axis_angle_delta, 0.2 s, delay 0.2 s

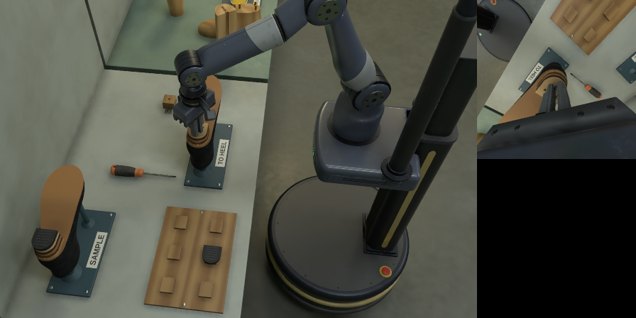R 511 185 1037, 0 0 -100, 55 83 0, 8. Base. Camera 291 1036 2067, 7 -60 -80, -99 -13 0

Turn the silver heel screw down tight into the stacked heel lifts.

position: 0.1 -0.1 0.0; rotation: 0.01 0.00 -1.00 51.5; gripper: 0.0
base: 0.0 0.0 0.0
